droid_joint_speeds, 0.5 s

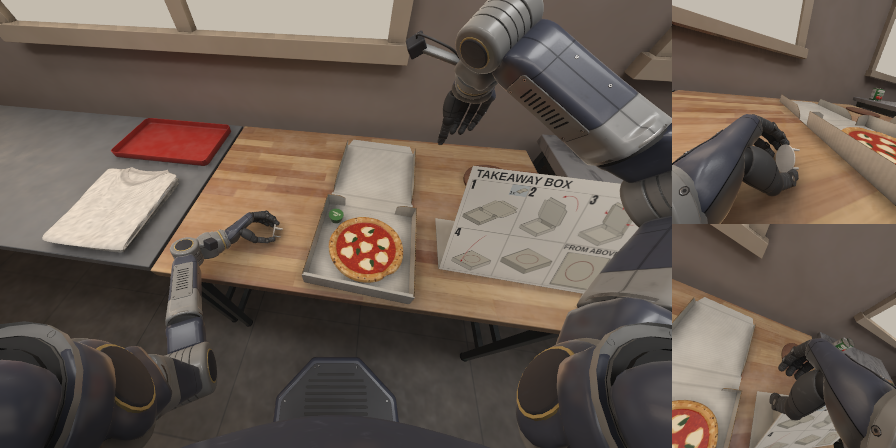R joints 41 97 -69 87 59 -100 69, 574 -240 344, 0 0 -100, 86 -51 0, 36, tips 15 22 124, 21 72 126, 4 72 125, -13 73 121, -28 75 109. L joints 45 20 -24 60 88 -72 -47, 530 200 25, 9 -82 -56, -92 14 -35, 38, tips 15 -21 124, 21 -73 125, 4 -75 125, -12 -69 122, -28 -71 109. Torso joints 595. Base. Head 0 54. Camera 107 0 647, 59 0 -81, 0 -100 0

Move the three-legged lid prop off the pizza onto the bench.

[0.00, 0.00, 0.00, 0.00, 0.00, 0.00, 0.00, 0.63, 0.000, 0.000, 0.000, 0.000, 0.000, 0.000, 0.000, 0.000, 0.000, 0.000, 0.000, 0.000, 0.000, 0.000, 0.000, 0.04, -0.01, -0.03, 0.23, -0.16, -0.04, 0.14, 0.77, 0.000, 0.000, 0.000, 0.000, 0.000, 0.000, 0.000, 0.000, 0.000, 0.000, 0.000, 0.000, 0.000, 0.000, 0.000, 0.000, 0.000, 0.000, 0.000, 0.00, 0.00]
